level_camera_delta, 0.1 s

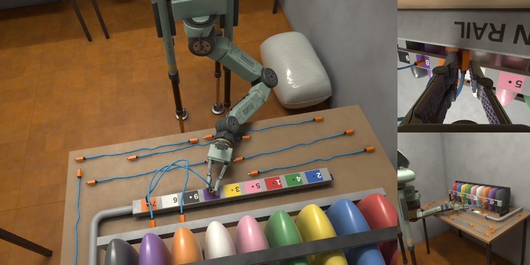R -7 1007 411, -26 8 -96, 97 4 -25, 15. Base. Camera 1078, -5 85 53, 100 5 0

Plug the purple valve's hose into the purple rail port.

R500511499502500500485 B500500500
